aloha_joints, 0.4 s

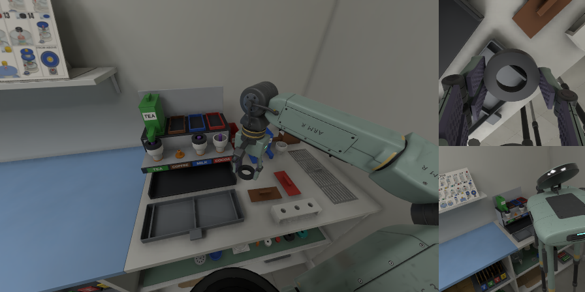R joints 65 110 -68 121 -61 98 -95, 592 9 177, 0 0 -100, -40 -92 0, 57. Torso joints 604. Base. Head 13 38. Camera 240 20 547, 77 18 -62, 23 -97 0
[1.133, 1.911, -1.179, 2.106, -1.072, 1.707, -1.654, 0.47, 0.604, 0.000, 0.000, 0.000, 0.234, 0.663]

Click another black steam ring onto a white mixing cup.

[0.820, 1.958, -1.167, 1.771, -1.094, 1.855, -2.163, 0.40, 0.605, 0.000, 0.000, 0.000, 0.235, 0.663]
